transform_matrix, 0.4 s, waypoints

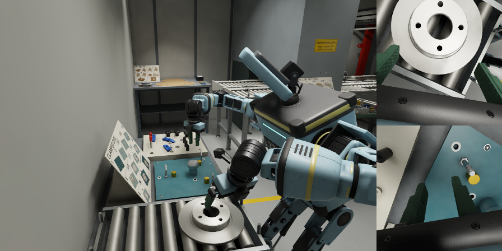R 414 -340 94, 0 0 -100, -60 80 0, 36. L 461 251 169, 9 -45 -89, -98 -20 0, 110. Base. Camera 692 805 622, -20 -92 -34, -98 21 -1
right matrix: -0.797 -0.604 -0.002 0.414 -0.604 0.797 0.001 -0.340 0.001 0.002 -1.000 0.094; gripper: 0.036
left matrix: 0.179 -0.980 0.088 0.461 -0.873 -0.199 -0.446 0.251 0.454 0.003 -0.891 0.169; gripper: 0.110
base: 0.000 0.000 0.000

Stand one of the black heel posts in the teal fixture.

right matrix: -0.797 -0.604 0.000 0.429 -0.604 0.797 -0.002 -0.440 0.002 -0.002 -1.000 0.081
left matrix: 0.179 -0.980 0.088 0.461 -0.873 -0.200 -0.446 0.251 0.454 0.003 -0.891 0.169
